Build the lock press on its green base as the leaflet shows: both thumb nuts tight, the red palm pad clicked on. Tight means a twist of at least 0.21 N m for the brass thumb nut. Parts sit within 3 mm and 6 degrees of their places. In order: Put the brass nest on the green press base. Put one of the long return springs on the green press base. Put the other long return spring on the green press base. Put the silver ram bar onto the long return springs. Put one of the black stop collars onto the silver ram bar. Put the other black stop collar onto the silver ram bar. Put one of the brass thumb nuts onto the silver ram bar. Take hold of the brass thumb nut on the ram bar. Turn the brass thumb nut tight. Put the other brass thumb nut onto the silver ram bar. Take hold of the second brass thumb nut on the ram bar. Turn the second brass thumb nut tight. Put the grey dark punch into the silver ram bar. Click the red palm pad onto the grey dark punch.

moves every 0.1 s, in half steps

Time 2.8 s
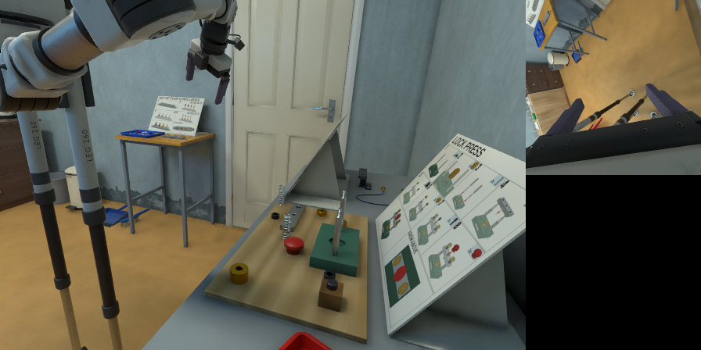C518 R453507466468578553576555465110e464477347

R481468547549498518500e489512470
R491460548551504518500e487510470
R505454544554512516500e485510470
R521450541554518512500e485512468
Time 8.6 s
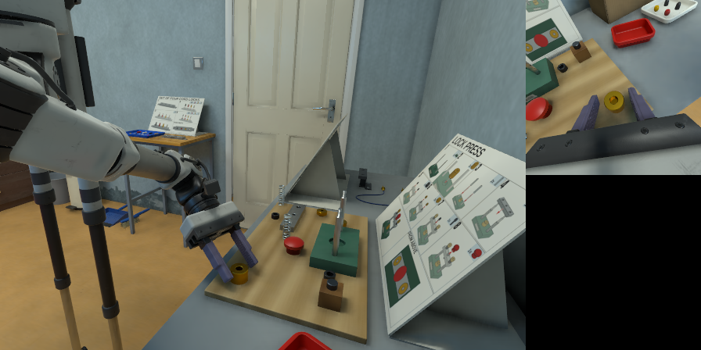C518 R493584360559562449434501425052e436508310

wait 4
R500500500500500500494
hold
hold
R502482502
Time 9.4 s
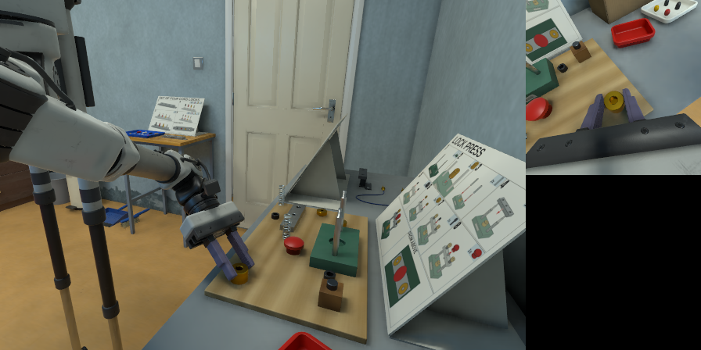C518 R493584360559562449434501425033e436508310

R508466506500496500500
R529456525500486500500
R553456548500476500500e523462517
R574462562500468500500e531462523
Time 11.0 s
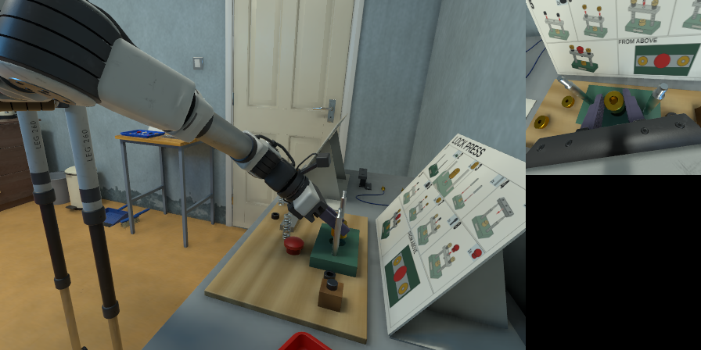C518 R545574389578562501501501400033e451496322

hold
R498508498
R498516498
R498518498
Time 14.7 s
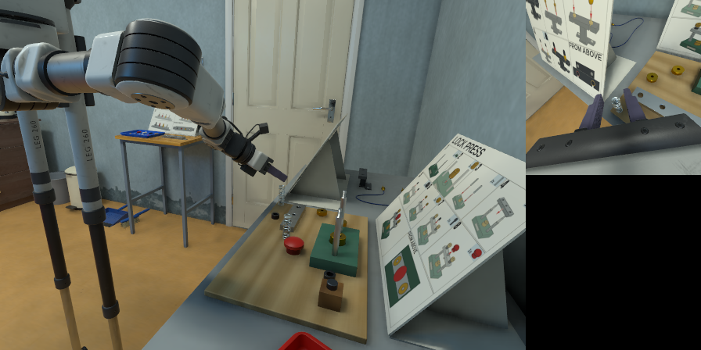C518 R513566450574556537545501411036e467498344

hold
hold
R504512502
R508526504
R510536504
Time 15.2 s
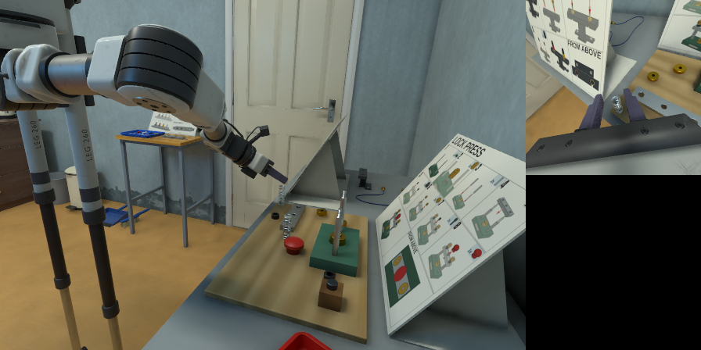C518 R514568451574556538545501411036e467500344

R512536504
R512534504
R508530504
R506524502
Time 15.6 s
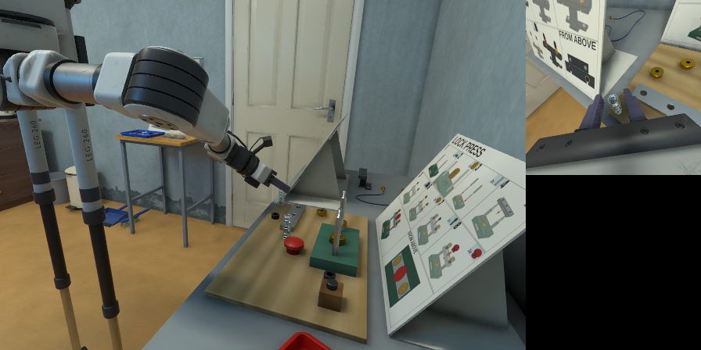C518 R516576452574556537545501411036e468506346

R504518502
R504510502
hold
hold
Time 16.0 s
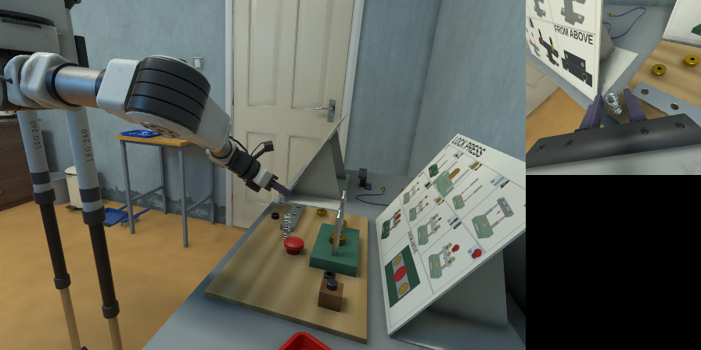C518 R517578452574556538545501411036e468508347

R500500500500500500478
hold
hold
hold
hold
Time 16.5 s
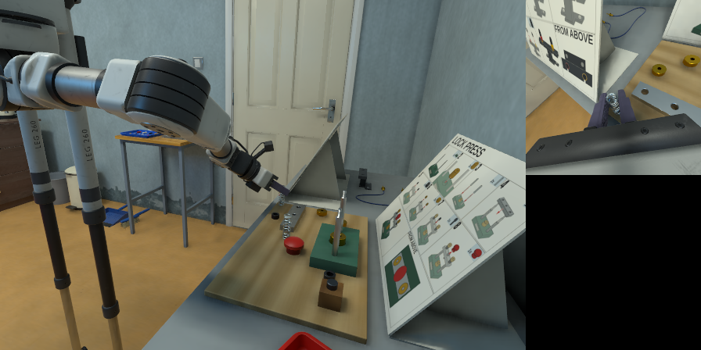C518 R517578452574556538545501411018e468508347

hold
hold
R500500500500500500496
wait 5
R500480496
R506460490500502500500
R521444467500508500500
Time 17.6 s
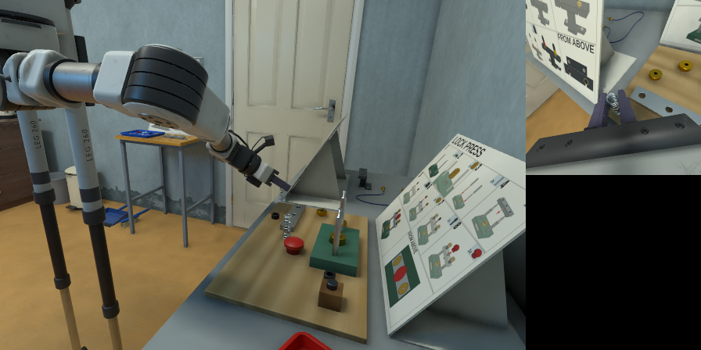C518 R518573451574556537544501410018e468505346

R538438441500514500500
R550432422500518500500e471434455
R557432412500520500500e467432459
R559436408500522500500
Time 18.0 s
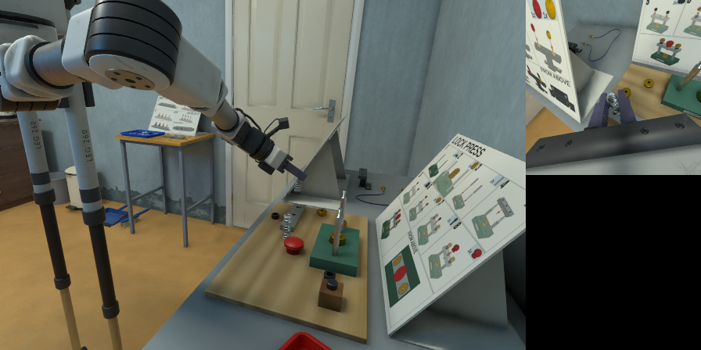C518 R527561436578556528534501406018e462492338

R561438406500522500500
R561442404500522500500
R561446404500522500500
R559454408500520498500
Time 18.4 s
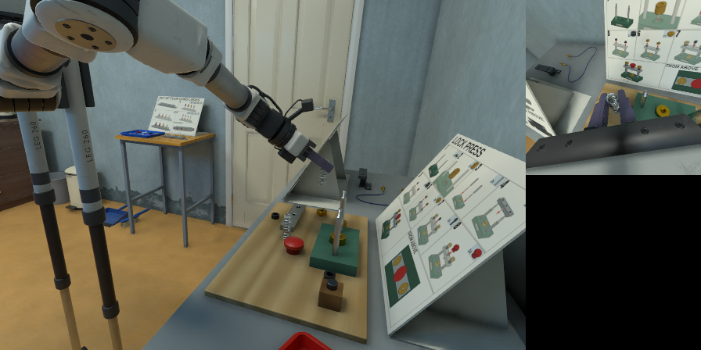C518 R542547414581557514516501401018e455482331

R555464416500516498500
R542480435500512500500
R527492455
R513500478
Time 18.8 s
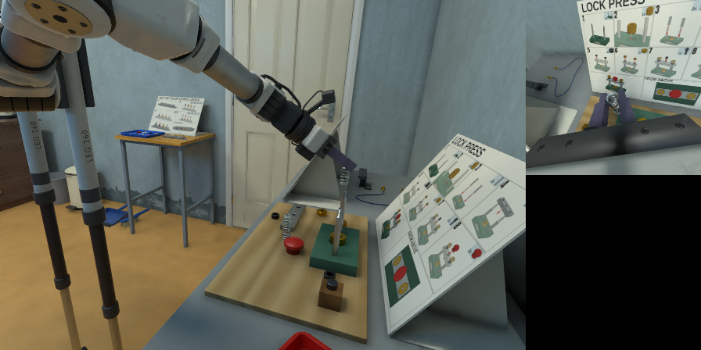C518 R549544402582556508510501400018e451479328

hold
R500500500500502500500
hold
hold
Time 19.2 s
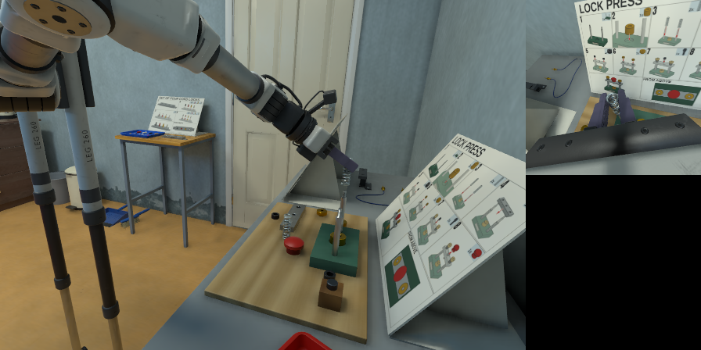C518 R550544401582556508509501400018e451479327

R500512500
R502524500
R502530500
R500530500e508514502
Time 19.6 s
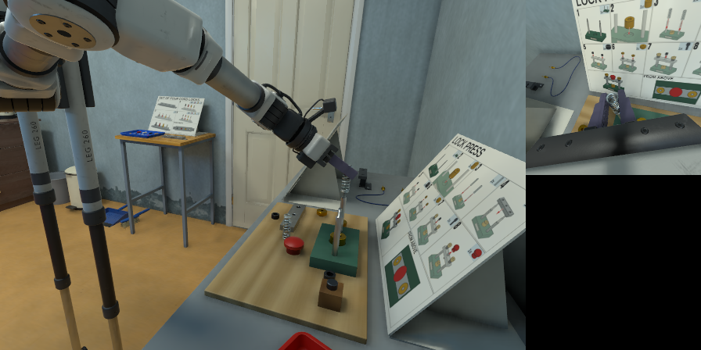C518 R550549401582556508509501400018e452482327

R500528500e508512504
R500532500e508520502
R500544500e508534498
R500554500e510546498
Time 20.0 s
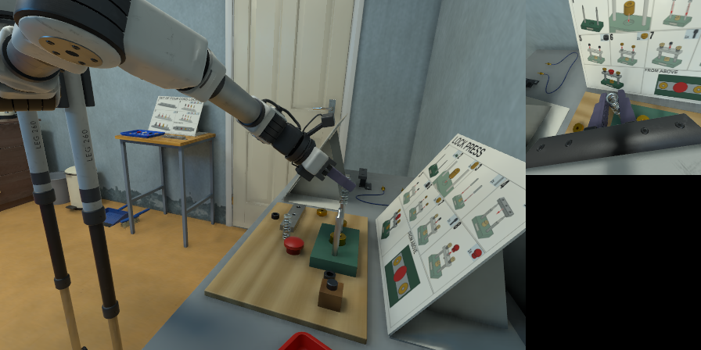C518 R550557401582557508509501400018e454486328

R500566500498500500500
R500568500
R500558500
R500542500
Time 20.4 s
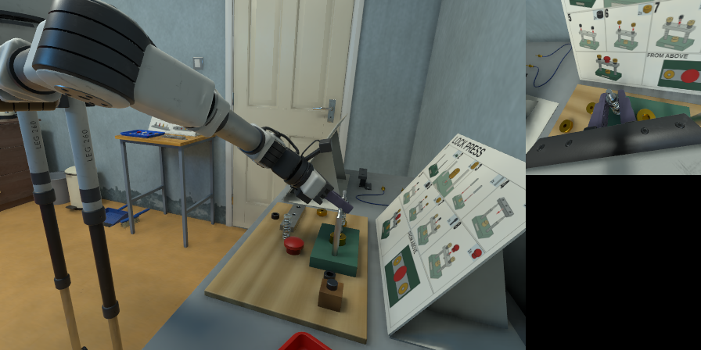C518 R550569402582557507509500400018e456497328

R498530500
R498522500
R500512500
hold
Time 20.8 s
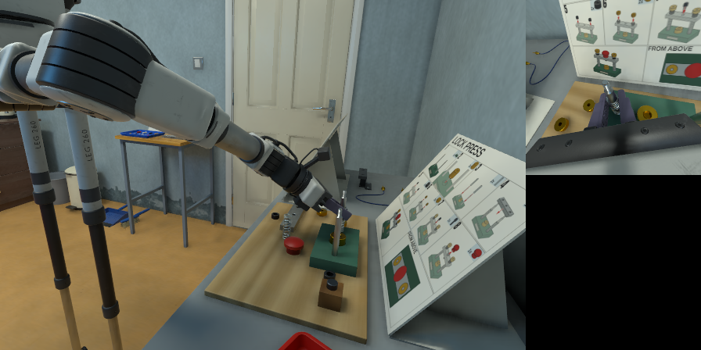C518 R550573402582556507509500400018e456501328

hold
R500500500500500500500
hold
hold
hold
R500500500500500500513
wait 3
